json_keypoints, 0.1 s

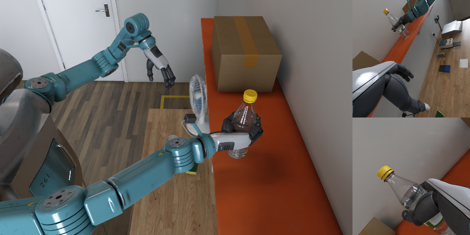R 708 41 821, 47 88 4, 88 -47 -4, 23, tips 15 26 123, 21 66 124, 4 63 123. L 440 340 716, 0 0 -100, -81 58 0, 68, tips 15 -5 125, 24 -89 125, 7 -89 125. Camera 532 -504 1324, -3 73 -68, 100 3 -1
{"right": {"points": [651.9, -64.8, 815.4, 689.1, 51.1, 821.5, 727.1, 31.0, 820.0], "thumb": [15.5, 26.4, 122.8], "index": [21.5, 65.7, 123.8], "middle": [4.2, 63.2, 123.0]}, "left": {"points": [439.2, 340.4, 836.3, 403.8, 365.7, 716.1, 475.6, 314.3, 716.6], "thumb": [14.8, -5.3, 124.5], "index": [23.7, -88.7, 125.5], "middle": [6.5, -88.7, 125.4]}}

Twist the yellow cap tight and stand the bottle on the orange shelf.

{"right": {"points": [652.8, -65.1, 814.0, 657.6, 67.9, 821.4, 760.1, 13.8, 817.0], "thumb": [14.5, -26.6, 114.8], "index": [21.5, 121.7, 111.8], "middle": [4.2, 119.2, 115.0]}, "left": {"points": [439.7, 340.4, 836.3, 404.1, 365.8, 716.1, 476.2, 314.3, 716.5], "thumb": [14.9, -5.2, 124.5], "index": [23.7, -88.9, 125.5], "middle": [6.5, -88.9, 125.5]}}
